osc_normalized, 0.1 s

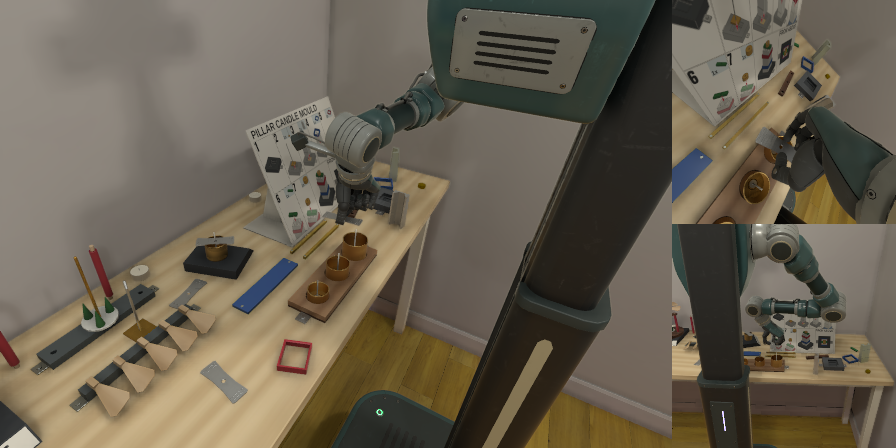R 282 -122 105, 2 15 -99, 17 -97 -14, 10, tips 17 29 107, 18 63 108, 7 45 64, -10 43 57, -22 41 52. Base. Camera 0 478 530, 38 -75 -55, -87 -48 5

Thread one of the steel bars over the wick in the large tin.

[-0.071, -0.054, -0.023, 0.018, 0.005, -0.071, 0.89, 0.000, 0.000, 0.000, 0.000, 0.000, 0.000, 0.000, 0.000, 0.000, 0.000, 0.000, 0.000, 0.000, 0.000, 0.000, 0.000, 0.000, 0.000]
